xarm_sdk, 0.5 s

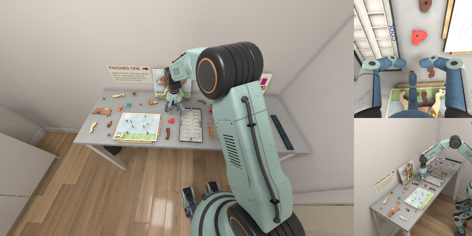R 534 109 73, 0 1 -100, 75 67 0, 31, tips 0 -24 133, 21 11 133, -20 11 133. Base. Camera 46 195 665, 57 -12 -81, -21 -98 0
arm.set_servo_cartesian([533.9, 108.5, 73.0, 179.9, -0.4, 131.7])
arm.set_gripper_position(186)
arm.move_thumb(0.0, -23.9, 132.8)
arm.move_index(20.6, 11.4, 132.8)
arm.move_middle(-20.4, 11.3, 132.7)
base.move(0.0, 0.0, 0.0)

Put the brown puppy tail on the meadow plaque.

arm.set_servo_cartesian([572.8, -31.8, 73.8, 180.2, -0.1, 116.6])
arm.set_gripper_position(190)
arm.move_thumb(0.0, -24.2, 132.5)
arm.move_index(20.6, 11.5, 132.8)
arm.move_middle(-20.4, 11.4, 132.7)
